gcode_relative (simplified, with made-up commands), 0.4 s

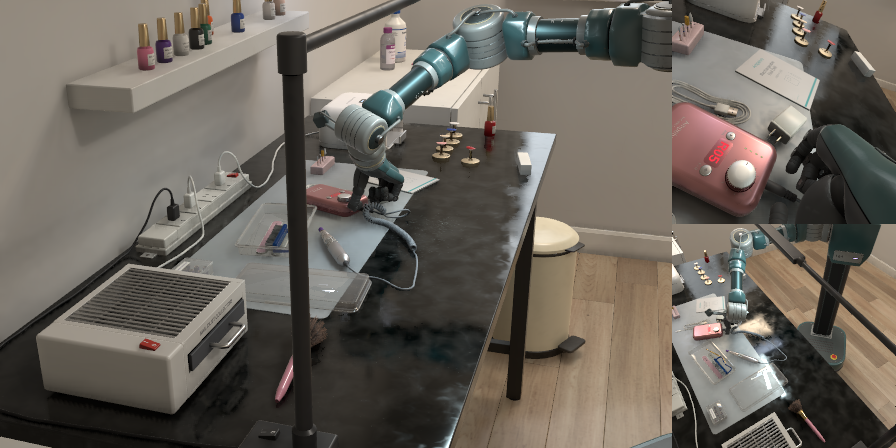R 475 -490 19, 14 -20 -97, -90 -42 -4, 18, tips 17 23 106, 17 70 108, 6 43 74, -10 40 65, -22 39 59. Camera 1223 893 628, -41 -83 -38, -89 45 -1

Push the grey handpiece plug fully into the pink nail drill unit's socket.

G91 G1 X-6.3 Y15.5 Z47.0 A-1.4 B-5.3 C-0.3 S35.8
M100 (thumb) -1.0 -5.4 5.0
M100 (index) -1.1 5.5 5.0
